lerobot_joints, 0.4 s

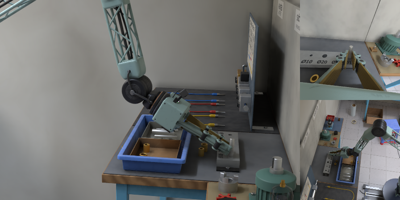R joints 8 55 110 0 -46 0, 1033 -147 63, 86 -13 -50, -15 -99 0, 15. Torso joints 162. Camera 974 -1686 609, -11 96 -25, 99 12 1
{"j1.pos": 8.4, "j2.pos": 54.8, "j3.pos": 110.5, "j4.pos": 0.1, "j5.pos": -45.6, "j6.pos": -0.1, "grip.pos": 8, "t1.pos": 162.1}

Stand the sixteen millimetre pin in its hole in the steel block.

{"j1.pos": 8.4, "j2.pos": 54.8, "j3.pos": 110.4, "j4.pos": 0.1, "j5.pos": -45.4, "j6.pos": -0.1, "grip.pos": 17, "t1.pos": 162.2}
